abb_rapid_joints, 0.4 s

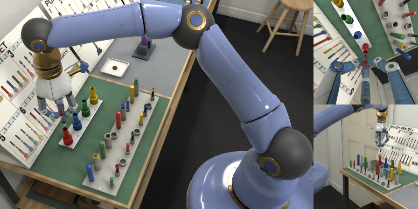R joints -147 -58 -114 71 -51 81 -93, 623 -5 158, 0 0 -100, -50 86 0, 11, tips 0 -14 146, 11 6 146, -12 6 146. Torso joints 532. Base. Camera 257 420 801, 15 -64 -75, -95 -31 7
MoveAbsJ [-147.3,-58.0,-114.4,70.7,-51.3,81.3,-92.5], vmax, fine, tool0;
g_MoveTo 10.9;
Set_thumb [0.0,-14.0,145.7];
Set_index [11.5,6.3,146.2];
Set_middle [-11.8,6.0,146.2];
Set_torso [531.8];
Set_base [0.0,0.0,0.0];

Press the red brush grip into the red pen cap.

MoveAbsJ [-147.3,-58.3,-114.6,70.9,-51.8,80.5,-92.3], vmax, fine, tool0;
g_MoveTo 0.0;
Set_thumb [0.0,-7.3,142.9];
Set_index [1.0,0.9,140.6];
Set_middle [-1.6,1.0,141.1];
